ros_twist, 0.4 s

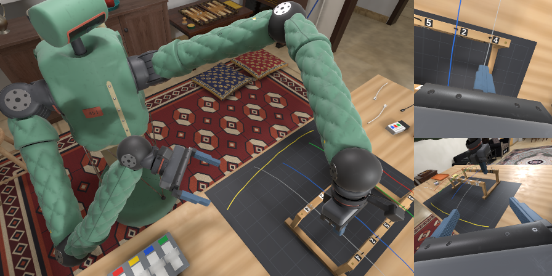R 679 198 1035, 62 72 -31, 75 -66 0, 110. L 920 436 979, 28 4 -96, 16 -99 0, 0. Camera 960 50 1586, -58 29 -76, 46 89 -1

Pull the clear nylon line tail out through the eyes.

right_twist: {linear: {x: 0.001, y: -0.001, z: -0.001}, angular: {x: 0.00, y: 0.00, z: 0.00}}
right_gripper: {position: 0.110}
left_twist: {linear: {x: 0.107, y: 0.015, z: -0.002}, angular: {x: -0.01, y: 0.09, z: 0.00}}
left_gripper: {position: 0.000}
